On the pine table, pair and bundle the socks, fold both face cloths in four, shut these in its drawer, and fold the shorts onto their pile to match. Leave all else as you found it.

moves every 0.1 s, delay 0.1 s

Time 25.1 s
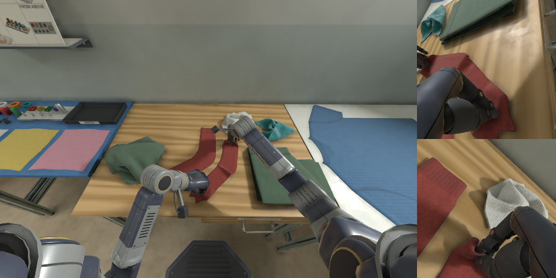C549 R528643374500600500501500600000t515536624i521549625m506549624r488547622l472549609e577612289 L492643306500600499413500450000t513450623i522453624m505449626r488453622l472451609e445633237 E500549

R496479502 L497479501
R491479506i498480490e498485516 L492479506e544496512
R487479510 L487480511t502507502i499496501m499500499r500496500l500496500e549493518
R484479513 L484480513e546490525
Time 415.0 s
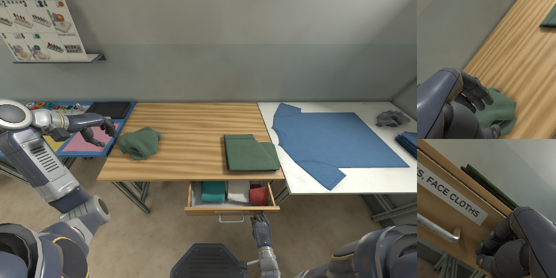C549 R556706299501574568501432574000t514539624i521548625m505550625r488551622l473589609e521625232 L409599338504600508458509410030t514475624i521431625m504431625r487430622l472428609e413615278 E500549

R501503520501498500500
R501503520
R500503521501499501500t501504498
R500503521
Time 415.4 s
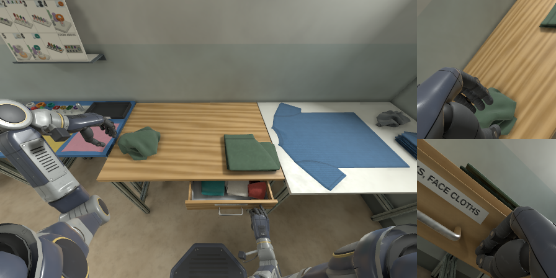C549 R556707306500572569500431572000t514539624i521549625m504549625r488551622l473589609e523626233 L409599338504600508458509410030t514475624i521431625m504431625r487430622l472428609e413615278 E500549

R501503520500499500500
R501503520500499500500
R500503521501499500500
R500502521i501501500
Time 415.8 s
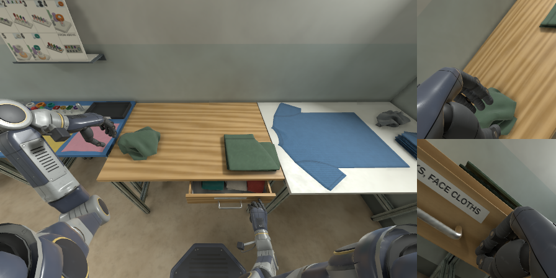C549 R556708315500570571500429570000t514539624i521548625m504549625r488551622l473590609e526628235 L409599337504600508458509410030t514475624i521431625m504431625r487430622l472428609e413615278 E500549

R501502520500499501500
R501502520501499501500
R501503520
R501502520500499500500i500502500
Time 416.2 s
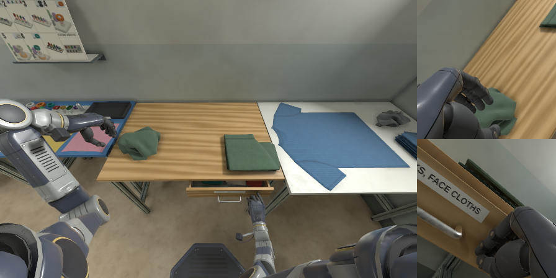C549 R556708323500568573500427568000t514539624i522548625m504549625r488551622l473590609e531630238 L409599337504600508458509410030t514475624i521431625m504431625r487430622l472428609e413615278 E500549

R501502520500499500500
R501502519501499500500
R501502517
R501502513
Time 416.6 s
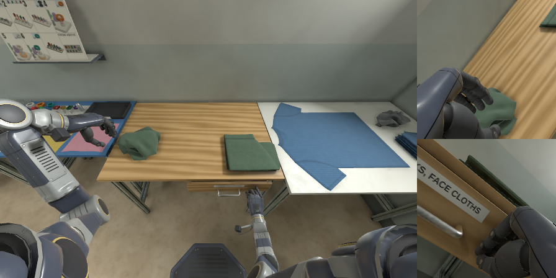C549 R556708332500566575500425566000t514539624i521548625m504549625r488551622l473590609e541632240 L409599337504600508458509410030t514475624i521431625m504431625r487430622l472428609e413615278 E500549

R501502508t500504499
hold
hold
hold
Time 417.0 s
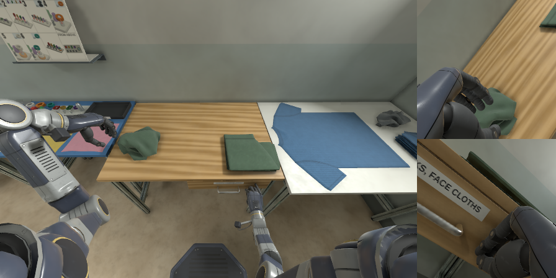C549 R556709335500566575500425566000t514539624i521548625m504549625r488551622l473590609e543633240 L409599337504600508458509410030t514475624i521431625m504431625r487430622l472428609e413615277 E500549

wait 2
R500499497t501502499i501504501m500502500r499502500
R500499492t500492500i501512502m499511501r499511501l499497501
R499498485498499501500t500480501i501526503m499522502r498521501l500496501
R500495480497500500500t500475500i501531500m500524501r498527501l500494500
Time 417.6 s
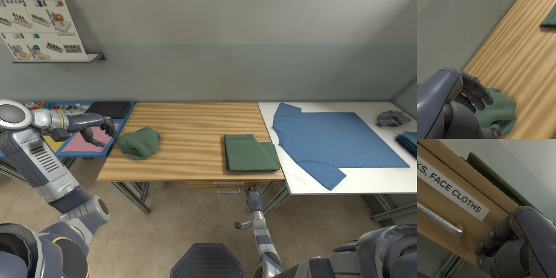C549 R556709333500567574500426567000t514538624i522550625m504552625r487553622l472590609e540632239 L409599337504600508458509410030t514475624i521431625m504431625r487430622l472428609e413615277 E500549

R500494478497500500500i499522498m500516499r499518499l501494499
R501492479496500500500m500511499r500508499l501495499
R502488484495500500500t501497500r502503499l500499500
R502485489495499500500m500503500e477491492
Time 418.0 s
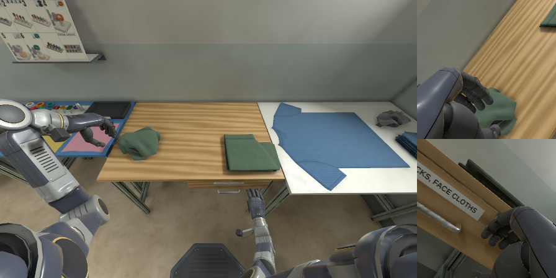C549 R556706324500571571499429571049t514514624i521579626m504576625r486578622l473581609e529629236 L409599337504600508458509410030t514475624i521431625m504431625r487430622l472428609e413615277 E500549

R501478492494498500500e477489489
R501469493493499500500t501501501i500499500
R501462494493499500500
R501457496493498500500t500501500
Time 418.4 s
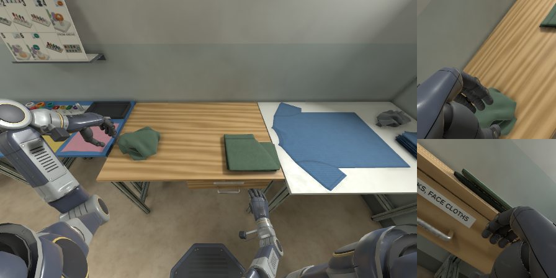C549 R556694320498578562498438578051t515513624i521580626m504579625r488580622l472582609e516622227 L409599337504600508458509410030t514475624i521431625m504431625r487430622l472428609e413615277 E500549

R501454498493498500500e485486483
R501454499493498500500e483486492
R501455503492497500500e487490499
R501455509491496500500e495497502
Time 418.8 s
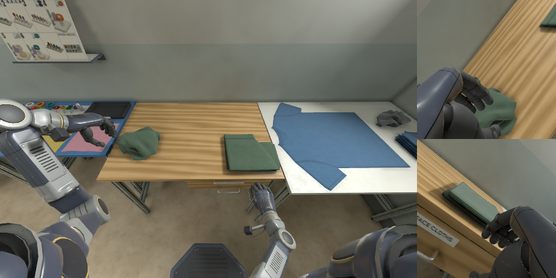C549 R556677319497584554495446584050t515514624i521579626m504579625r488580622l472582609e511617223 L409599337504600508458509410030t514475624i521431625m504431625r487430622l472428609e413615277 E500549

R501455515491496499500e504505504
R500454519491495499500e513512509
R499454522491495500500e523519515
R500457523491496500500e536525519
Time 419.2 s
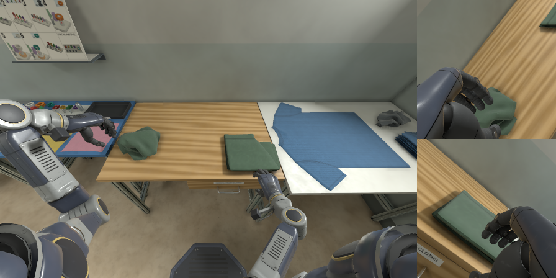C549 R555654326495592540487460591050t515514624i521579626m504579625r488580622l472582609e515621227 L409599337504600508458509410030t514475624i521431625m504431625r487430622l472428609e413615277 E500549

R499462521492495499500e549528520
R497467518492494499500
R495472515493494499500
R493478512493494499500
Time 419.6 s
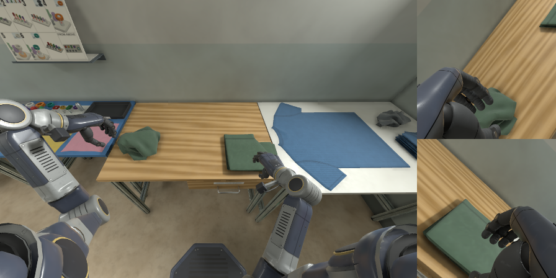C549 R554639334494596528480471594050t515514624i521579626m504579625r488580622l472582609e534630234 L409599337504600508458509410030t514475624i521431625m504431625r487430622l472428609e413615277 E500549

R492481511493494499500e587500526
R493484510495495499500
R494488508497496500500
R496494503
